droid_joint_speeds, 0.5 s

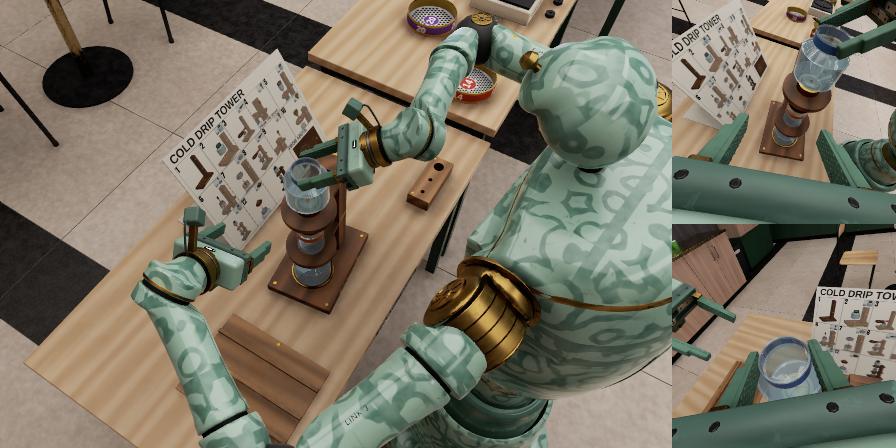R joints 94 8 -87 117 55 -88 -77, 453 142 395, 69 55 -47, 63 -78 0, 55. L joints 34 73 -19 105 -81 82 -80, 457 304 355, 24 -79 -57, -96 -29 0, 80. Torso joints 333. Base. Camera 16 566 1144, 36 -41 -84, -75 -66 0

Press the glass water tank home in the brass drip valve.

[0.06, -0.02, 0.04, 0.00, 0.10, -0.05, 0.01, 0.37, -0.02, 0.01, 0.01, 0.01, 0.01, -0.01, 0.00, 0.27, 0.001, 0.000, 0.000, 0.000]
